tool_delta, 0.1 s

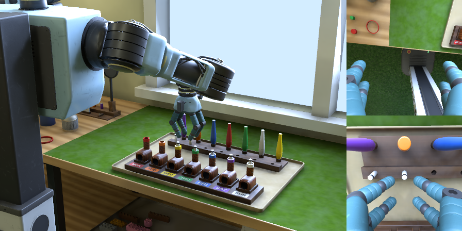R 44 592 1510, 0 100 0, 84 0 -54, 27, tips 19 -22 131, 19 22 131, -19 21 131, -19 -21 131. L -360 352 1480, 0 100 0, 89 0 -46, 112, tips 19 66 131, 19 -66 131, -19 -66 131, -19 66 131. Base. Camera 1439, 0 33 94, 100 1 0

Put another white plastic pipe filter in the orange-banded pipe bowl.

R500500504500500500498t500502500i500498500m500498500r500502500 L500500500 B500500500
